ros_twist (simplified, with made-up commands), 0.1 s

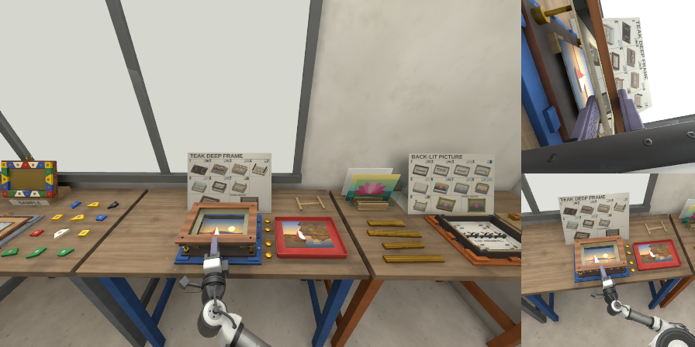R 693 167 76, 98 18 2, -2 1 100, 29. Base. Camera 261 1 629, 86 1 -51, 1 -100 0

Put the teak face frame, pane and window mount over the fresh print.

twist: {linear: {x: 0.002, y: 0.004, z: -0.024}, angular: {x: 0.00, y: 0.00, z: 0.00}}
gripper: {position: 0.017}
cmd_vel: {linear: {x: 0.000, y: 0.000}, angular: {z: 0.00}}
